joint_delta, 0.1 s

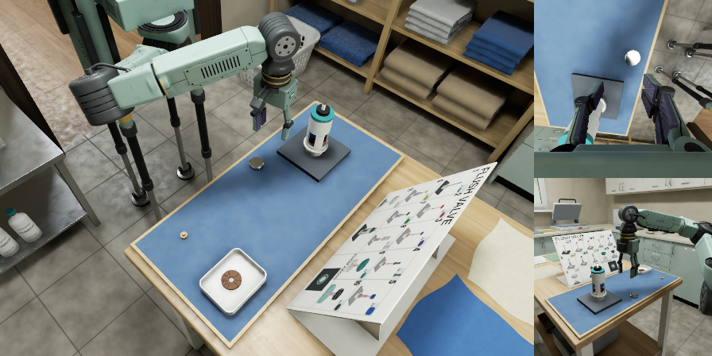R joints 54 109 -66 117 -62 102 142, 602 64 150, 1 0 -100, -95 -30 -1, 62. Torso joints 618. Base. Camera 1074 -384 804, -44 41 -80, 64 77 5

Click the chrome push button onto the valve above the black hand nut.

R554449474570455479467500 B500500500
